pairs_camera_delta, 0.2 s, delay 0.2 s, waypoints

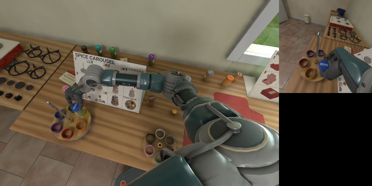R -311 62 625, -17 81 57, -91 -35 23, 22, tips 14 21 124, 15 71 125, 6 45 63, -10 43 56, -22 42 51. Base. Head -29 57. Camera 743, 0 -54 -84

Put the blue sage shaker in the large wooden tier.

position x=-92 y=-19 z=+10 rotation rx=-0.2 ry=-0.3 rz=+0.9 grip=-15 thumb thumb_x=+2 thumb_y=+19 thumb_z=-4 index index_x=+2 index_y=-18 index_z=-4 middle middle_x=+0 middle_y=-1 middle_z=+0 ring ring_x=+0 ring_y=+0 ring_z=+0 little little_x=+1 little_y=-1 little_z=+1 | base forward=+0 left=+0 turn_left=+0.0
